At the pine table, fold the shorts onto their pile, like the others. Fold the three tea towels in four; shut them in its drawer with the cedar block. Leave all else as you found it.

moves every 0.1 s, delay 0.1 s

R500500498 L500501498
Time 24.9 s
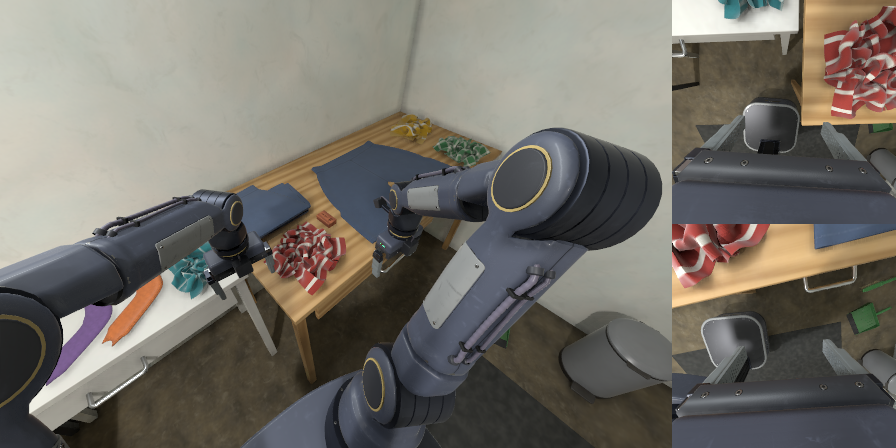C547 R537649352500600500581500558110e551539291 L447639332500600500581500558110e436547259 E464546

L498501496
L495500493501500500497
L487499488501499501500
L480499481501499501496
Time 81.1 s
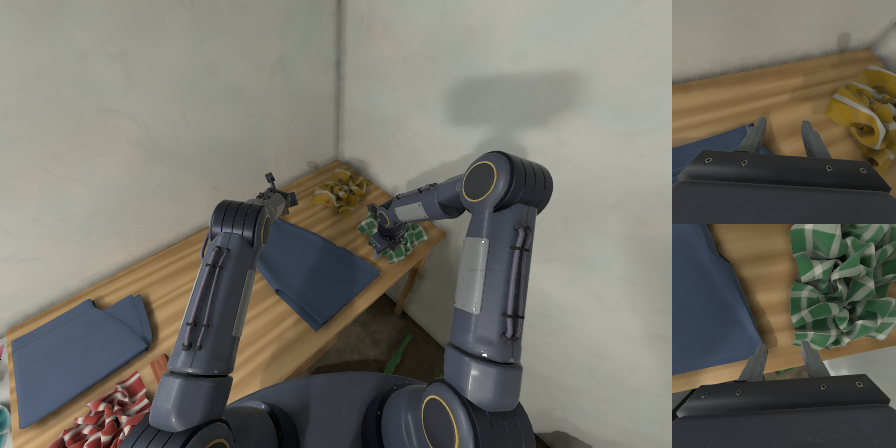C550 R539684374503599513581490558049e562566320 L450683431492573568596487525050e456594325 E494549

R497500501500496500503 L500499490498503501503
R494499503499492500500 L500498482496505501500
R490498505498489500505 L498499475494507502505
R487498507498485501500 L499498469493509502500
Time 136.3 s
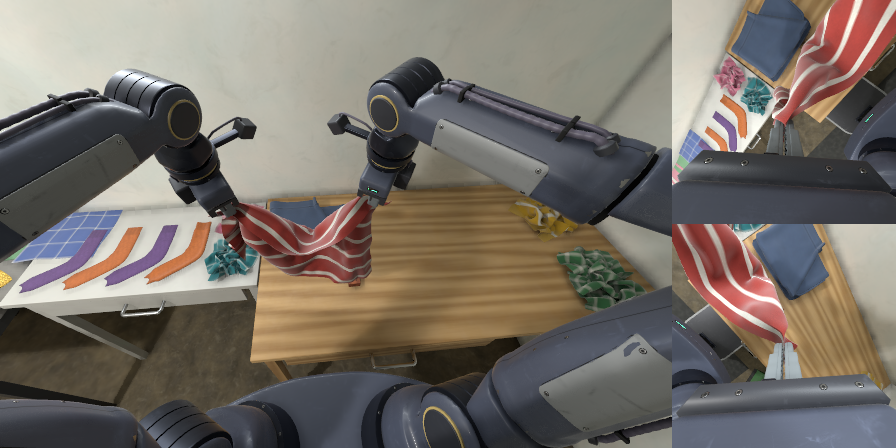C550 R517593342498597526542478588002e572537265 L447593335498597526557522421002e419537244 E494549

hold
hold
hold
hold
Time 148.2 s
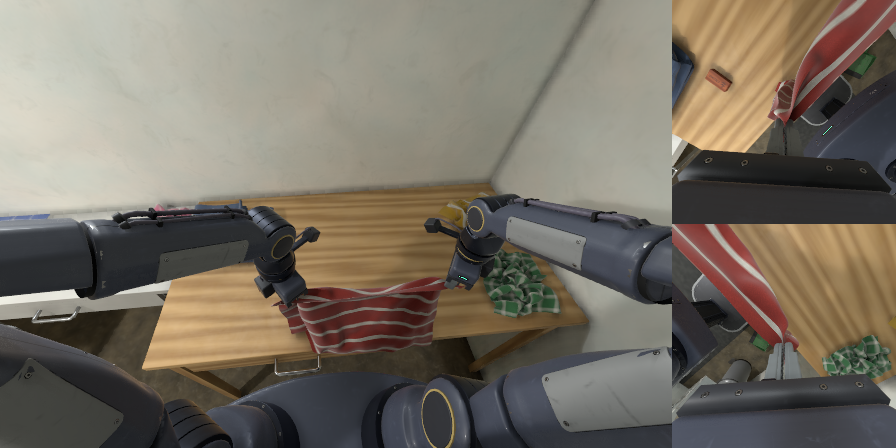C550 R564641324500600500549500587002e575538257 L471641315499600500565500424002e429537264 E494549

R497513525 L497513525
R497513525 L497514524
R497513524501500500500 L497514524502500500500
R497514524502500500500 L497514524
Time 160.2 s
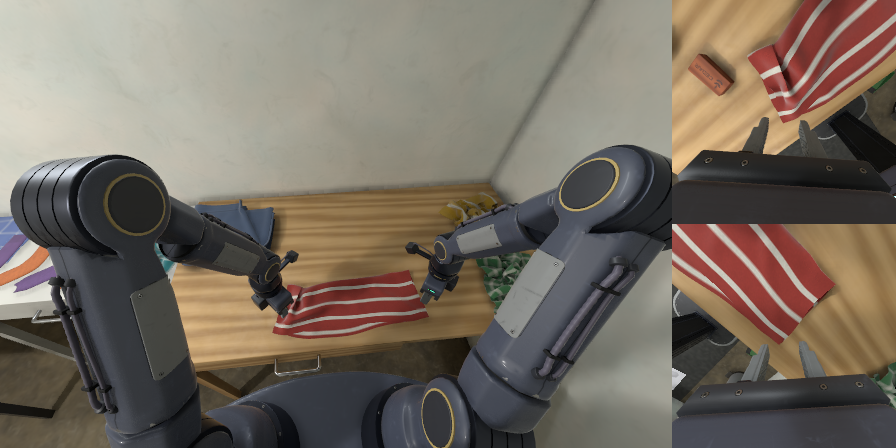C550 R564678333500600500555500584042e574550294 L458678323500600500574500433043e440548291 E494549

R496507525501486500500 L501507522500515500500
R495510527500485500491 L502510524500518500481
R495513527500484500500 L502514524501519500500
R495515525500484500492 L502516523501518500492
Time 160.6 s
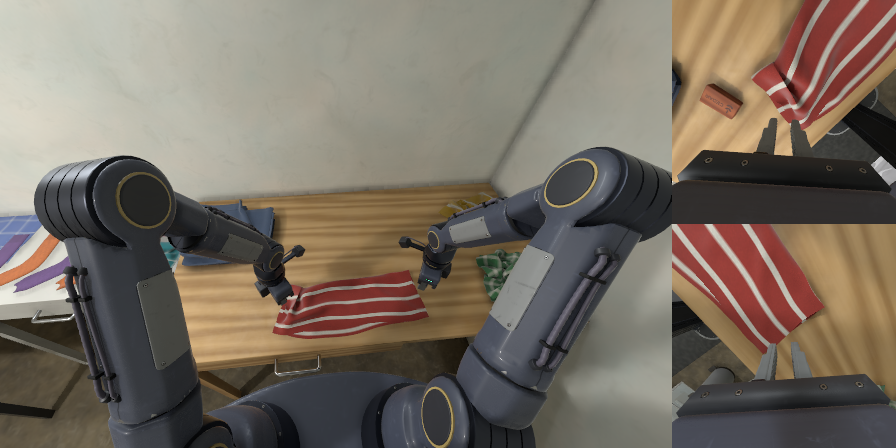C550 R562681344500600500536500593017e575556302 L459681333500600499556500417017e437554298 E494549

R494518523501483500500 L503518522500519500500
R494520522501484500500 L503520521500518500500
R494521519501487500500 L503522519500515500500
R495521516500491500500 L503522516501510500500
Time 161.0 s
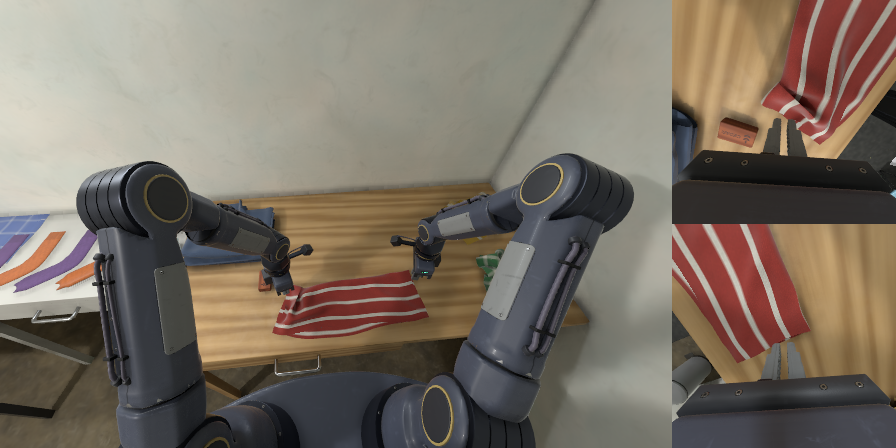C550 R560688354500600500513500599009e576565311 L460688342500600499533499406008e436563307 E494549

R496522511 L503521511
R497522507500499500503 L502521508501501500503
R498518503501500500503 L501518504500500500503
R499513501501500500503 L500513501500500500503
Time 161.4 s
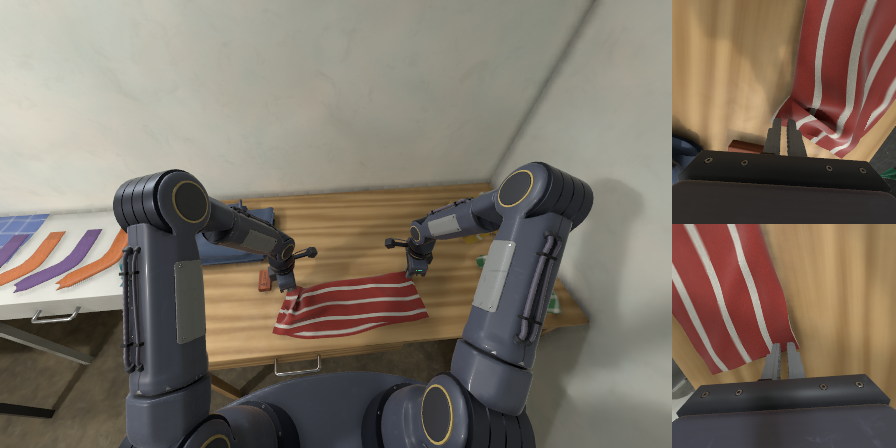C550 R559697359500600499508501600009e575572317 L461697347500600500527500404008e438570312 E494549

R500509499501500500503 L500509498501500500495
R500506498500500500503 L500509497
R500504499500500500503 L500507498500500500505
R500503499500500500497 L499503499
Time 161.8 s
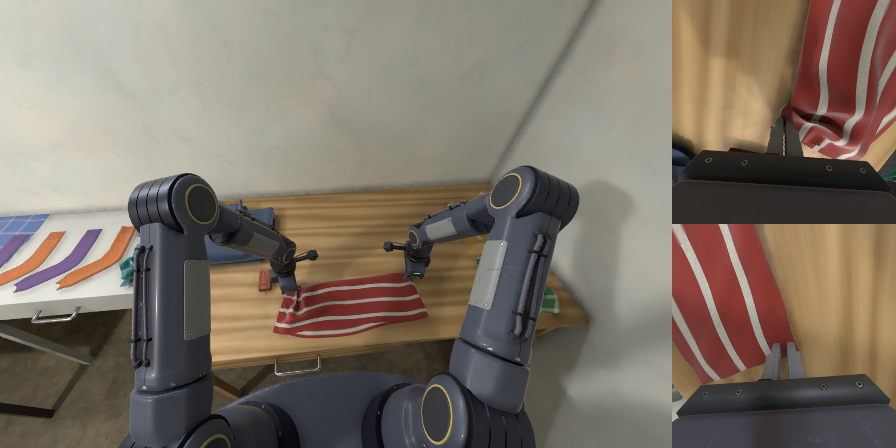C550 R559700359499600500507500600009e575574318 L462700348500600500527500404002e439572314 E494549

hold
hold
hold
hold
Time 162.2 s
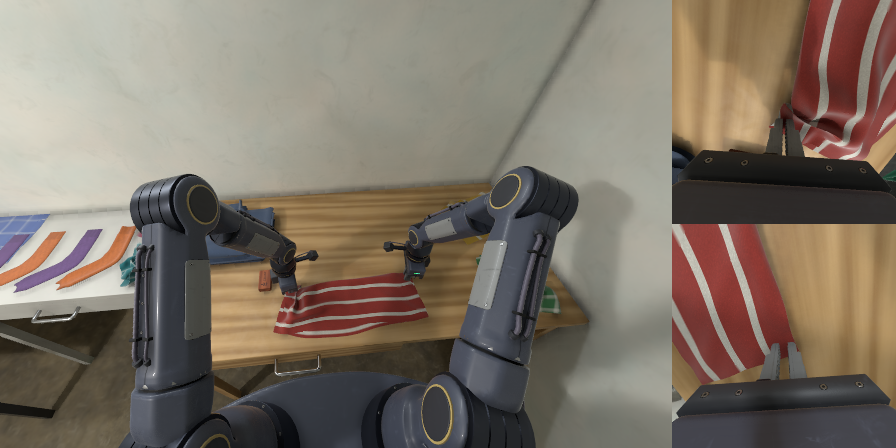C550 R559700360499600500507500600005e575574319 L462700348500600500527500404004e439573314 E494549

R500502498500500499505
hold
hold
L500502498
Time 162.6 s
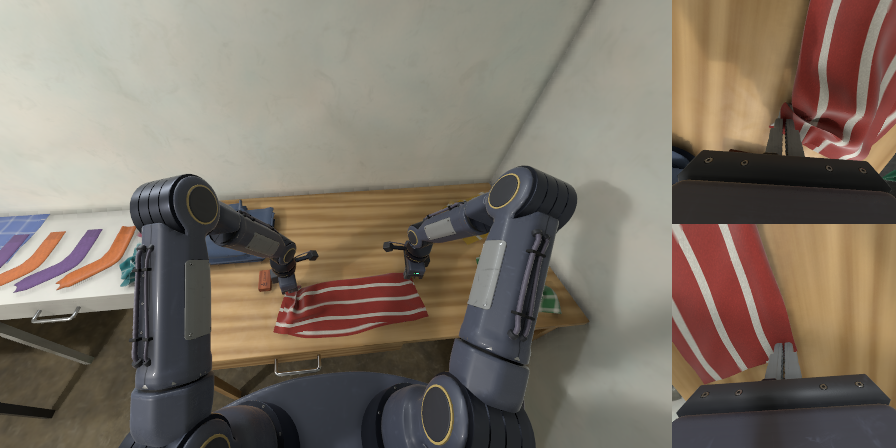C550 R559700360500600500507500600002e574574319 L462700348500600500527500404004e439573314 E494549

hold
hold
hold
R501503498 L498502498
R502503498 L497502498
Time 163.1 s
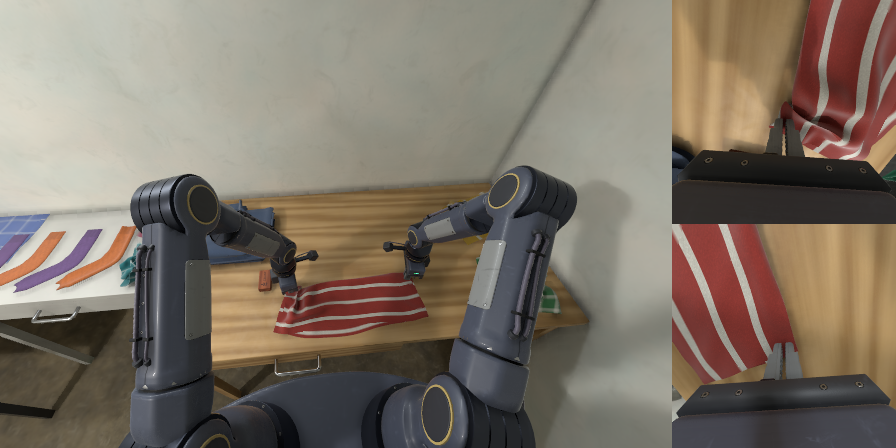C550 R559700360500600500507500600004e574574319 L461700348500600500527500404004e439573314 E494549

R505502498 L495502497
R507503498 L493502497
R508503498 L492502497
R508502498 L492502497
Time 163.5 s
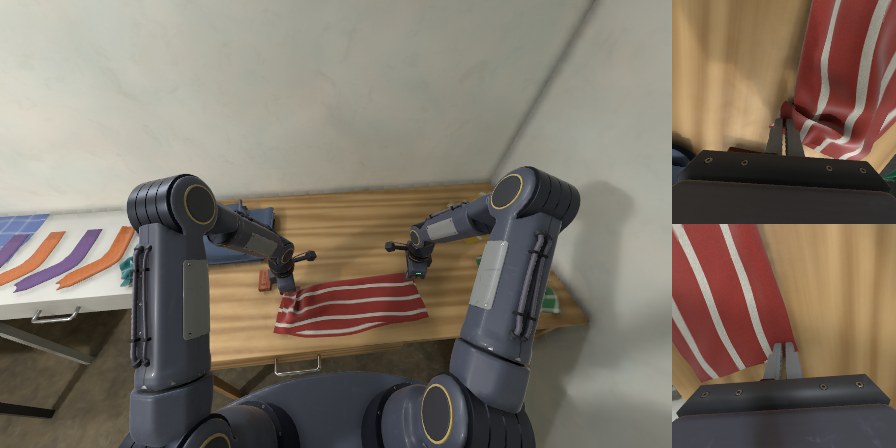C550 R561700359500600500507500600004e576574318 L460700348500600500527500404004e437572314 E494549

R508503498 L492502497
R508502498 L492501497
R507501498 L493500497
R506498498 L494497497
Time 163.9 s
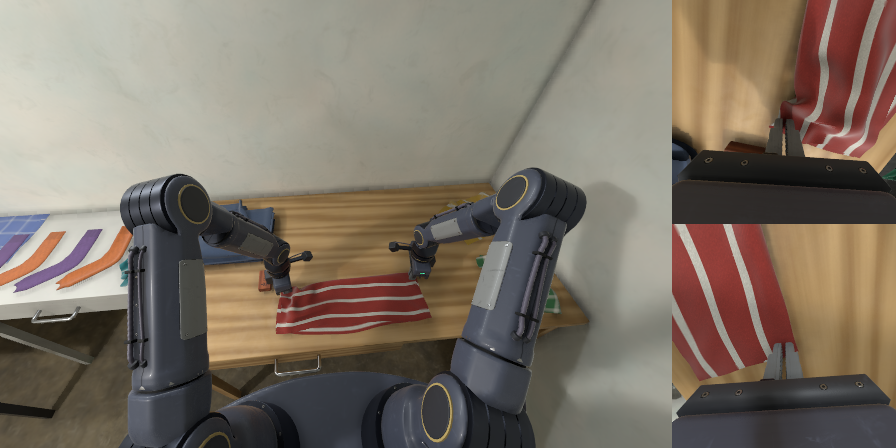C550 R563700359500600500507500600005e577574318 L457700347500600500527500404004e436572313 E494549

R504491497 L496490497
R501482497500501500497 L499482497
R500475497500503500500 L500476496500498500500
R500473496500505500500 L500474495500494500500
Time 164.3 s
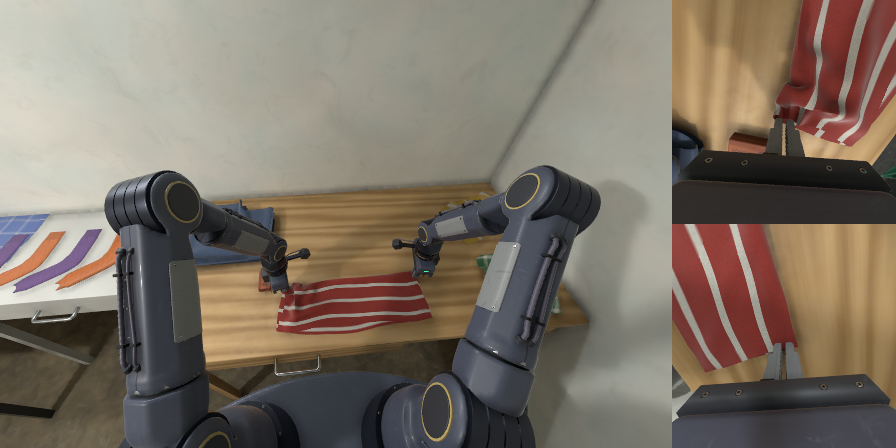C550 R565695359500600500508500600005e578572315 L456695346500600500527500404004e434569311 E494549

R503469493500510500500 L498470494500489500500
R506466491500514500500 L496466493500486500500
R510466488500517500500 L492466490500484500500
R511469487500517500500 L490469489500483500500
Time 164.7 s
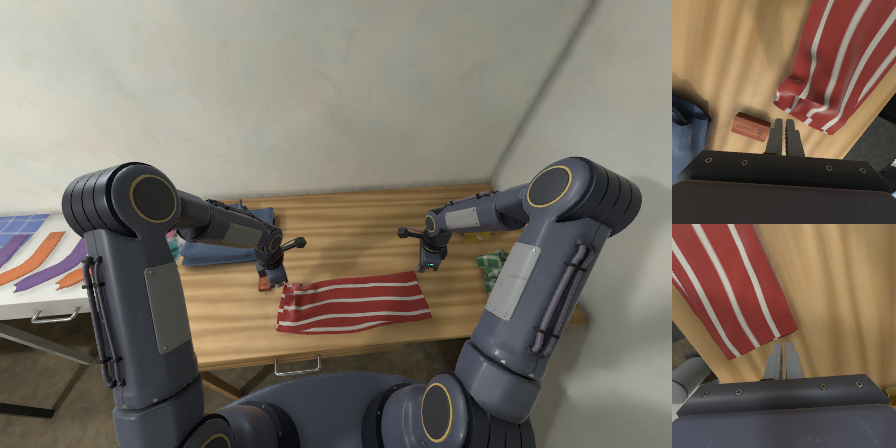C550 R567681356500600500527500596000e579560305 L455680344500600500545500411004e432558301 E494549

R511475488500514500507 L490475489500486500500
R509483490500509500500 L492484491500490500500
R506492494500505500500 L495492494
R502498497500502500500 L498498497500498500500
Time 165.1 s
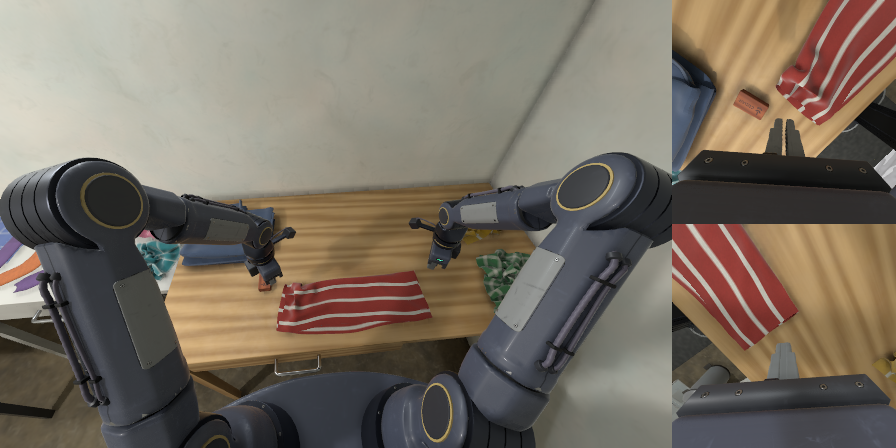C550 R571673352500600500541500591000e579554298 L451673341500600500558500418004e430552294 E494549

hold
hold
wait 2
B498500500
B492500500
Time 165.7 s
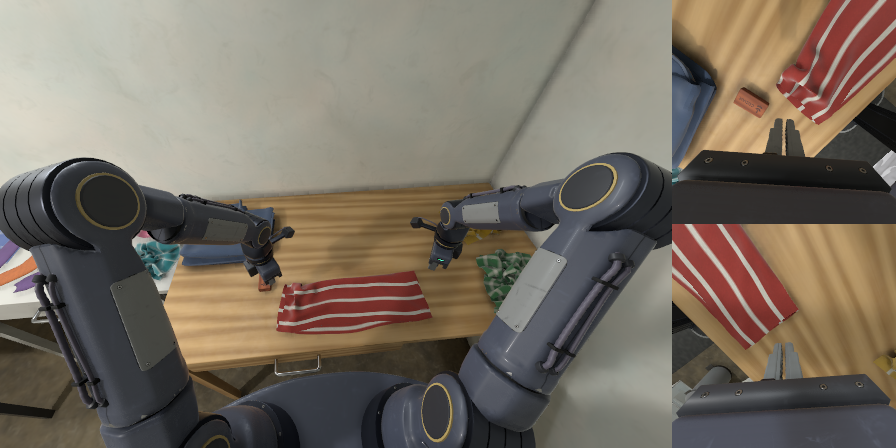C550 R571673352500600500541500591004e579554297 L451673341500600500558500419004e430552293 E494549

B483500500
B474500500
B465500500
B457500500
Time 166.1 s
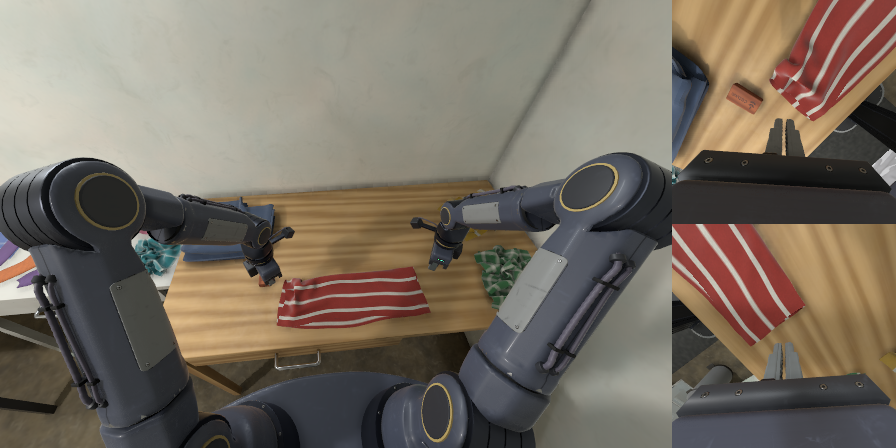C550 R571673352500600500541500591004e580554294 L451673340500600500558500419004e430551290 E494549

B450500500
B443500501
B437500501
B434500500
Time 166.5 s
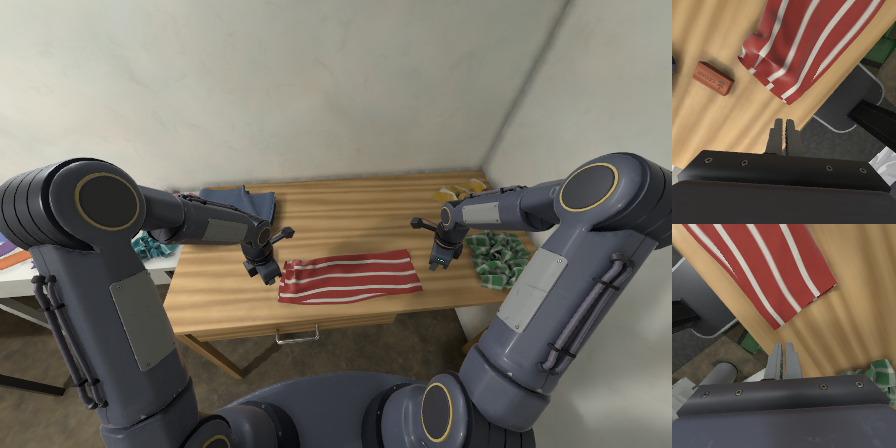C550 R571673352500600500541500591004e580554294 L451672340500600500558500419004e430552290 E494549

B429500500
B426499500
B425499501
B427500501
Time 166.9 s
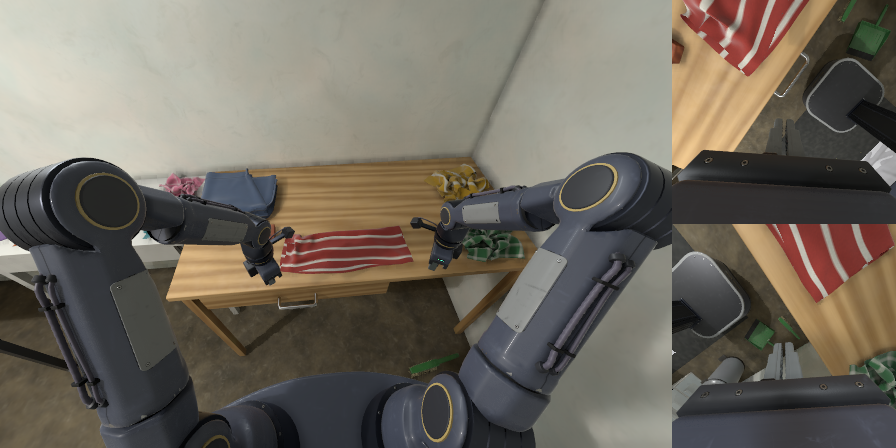C550 R571673352500600500541500591004e580554294 L451672341500600500558500419004e430552290 E494549

B427500500
B426500500
B432500500
B439500501
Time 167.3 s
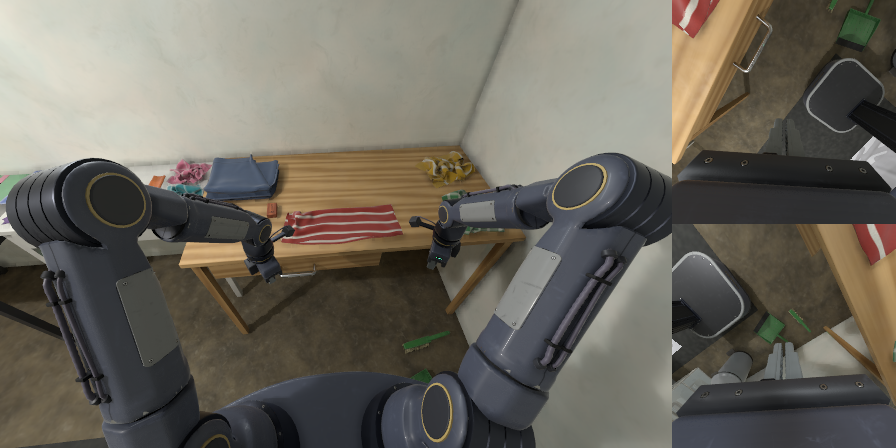C549 R570673356500600500541500591004e579557304 L451673344500600500558500419004e430554300 E494549

B444500500
B450500500
B457500500
B465500501
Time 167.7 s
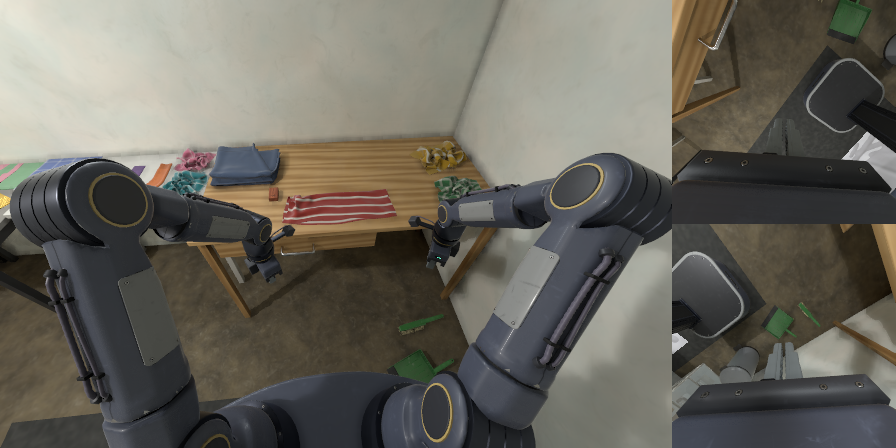C549 R570673357500600500541500591004e579557305 L451673345500600500558500419004e429554301 E494549

B475500500
B484500500
hold
hold
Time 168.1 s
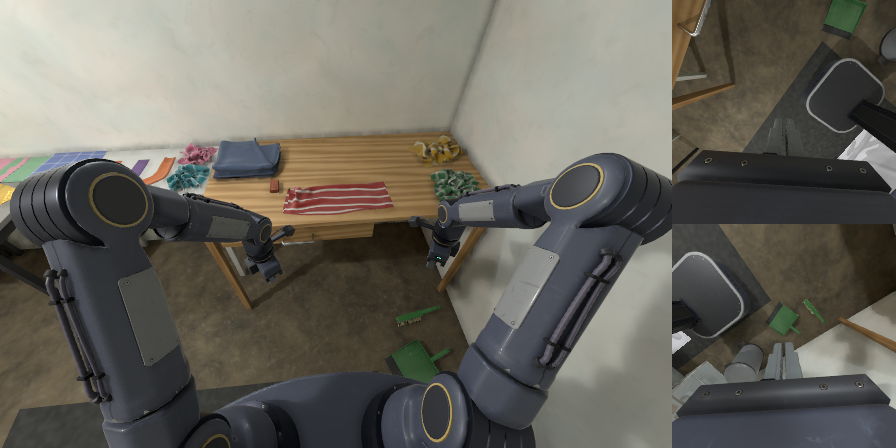C549 R570673357500600500541500591004e579557305 L451673345500600500558500419004e429554301 E494549

hold
L501502503502501500504
L504503508504502501507
L507506519507504502500
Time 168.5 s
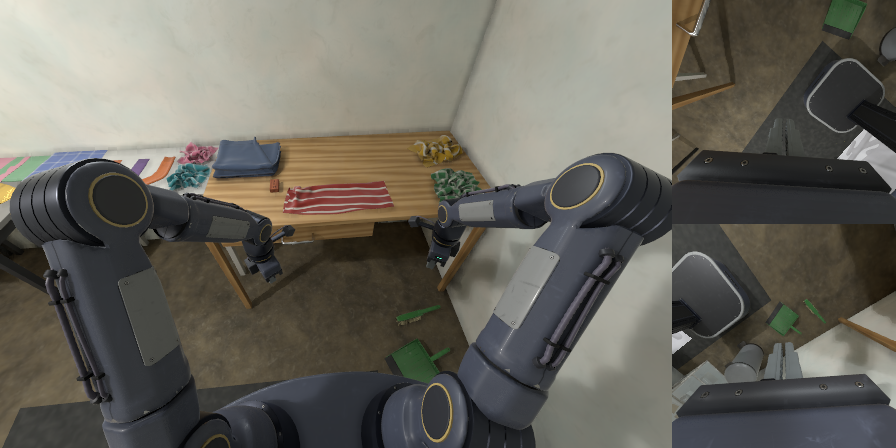C550 R570673356500600500541500591004e579557304 L451673346500600502558502418004e430554300 E494549

L510509529510506503514
L512514536512508504500
L514516540514509505508
L513519541515510505500
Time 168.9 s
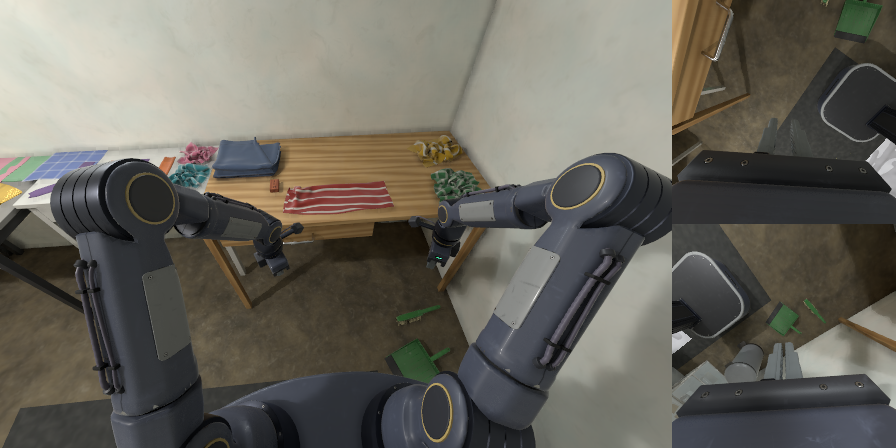C550 R570673356500600500541500591004e579557304 L456678358496599516549516414025e439559307 E494549

L512520542516510505507
L509522540516510504500
L507524539516510504507
L504525538516509505500
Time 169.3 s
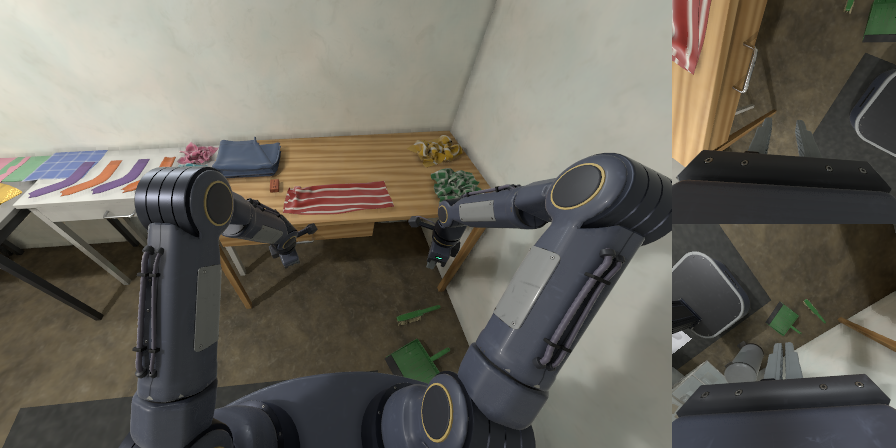C550 R570673356500600500541500591004e579557304 L460686375494593537536537414039e456568314 E494549

L503525536515509505504
L500527536516509505500
L497529536516508505500
L496532535516507506500
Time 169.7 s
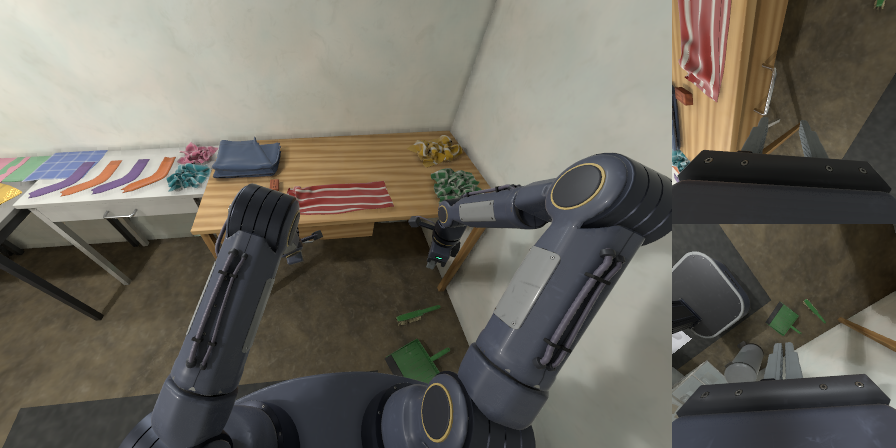C550 R570673356500600500541500591004e579557304 L461697390494582556522556420044e481587316 E494549

L496533533515506507500
L496534529514506507500
L497529523512505505500
L497522515509503504500
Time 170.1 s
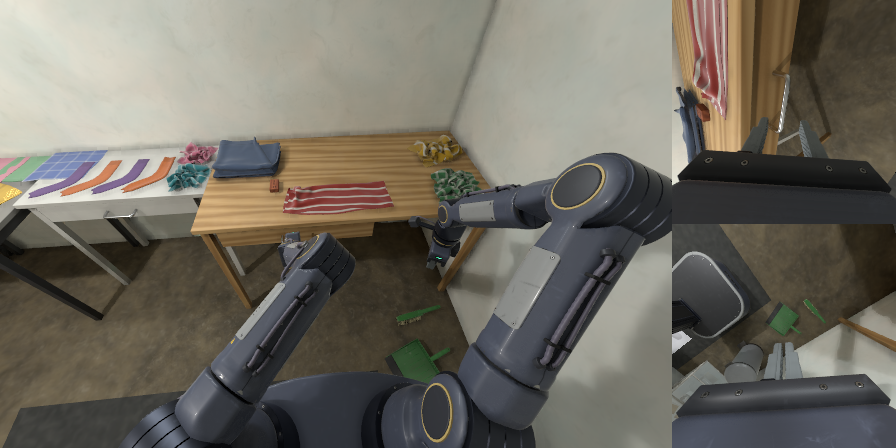C550 R570673356500600500541500591004e578557304 L460710403493570571509572431044e495618314 E494549

L498514509506501502500
L499507504503501501500
hold
hold
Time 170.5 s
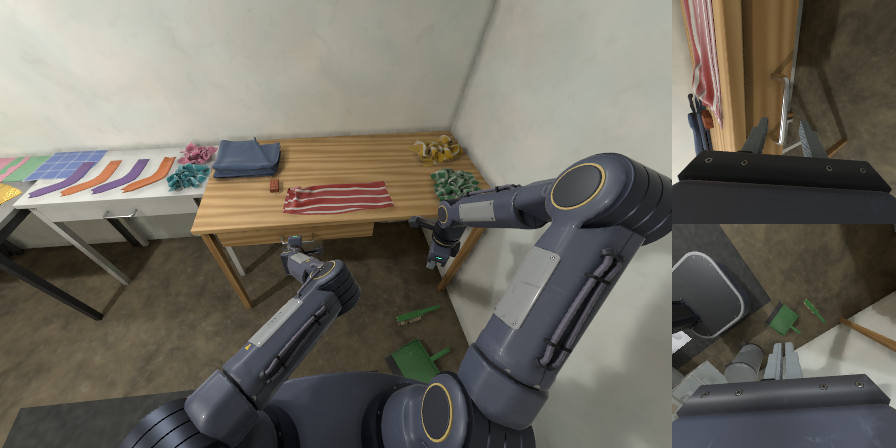C550 R570673356500600500541500591004e579557304 L460715407493565576506576436044e496627313 E494549

hold
hold
L498502501
L498503502
L498506505
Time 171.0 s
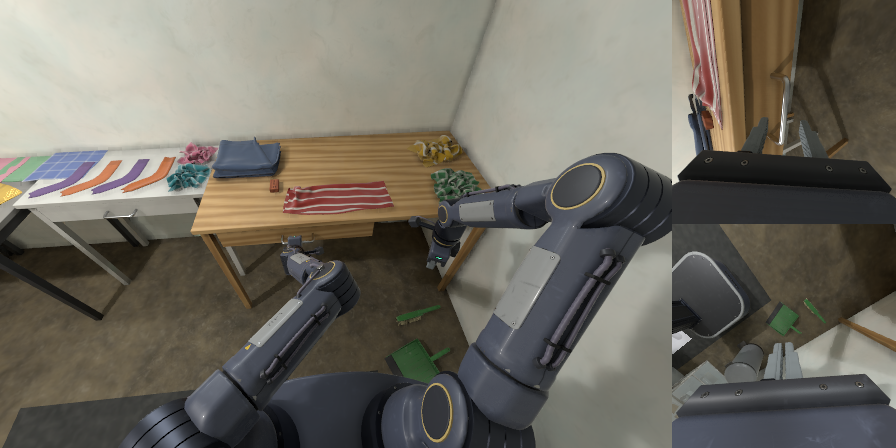C550 R570673356500600500541500591004e579557304 L460716408493565576506576436044e496627313 E494549

L499508508
L498510511
L498511512
L498512513
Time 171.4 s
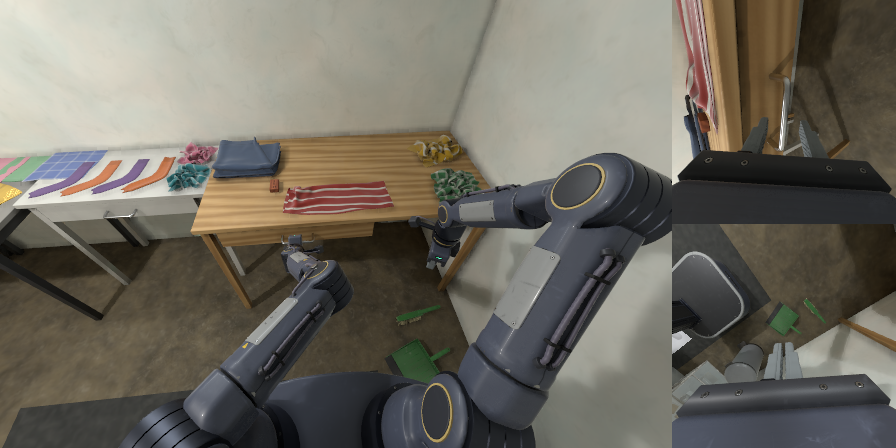C550 R570673356500600500541500591004e579557304 L459719412493565576506576436044e491630315 E494549

L498512513
L498511511
L498509509
L498506507
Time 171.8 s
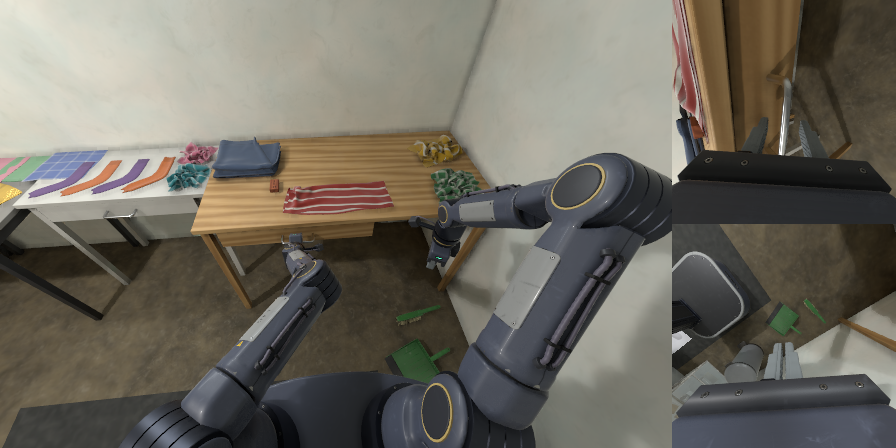C550 R570673356500600500541500591004e579557304 L459724417493565576506576436044e485635318 E494549

L499504504
hold
hold
hold
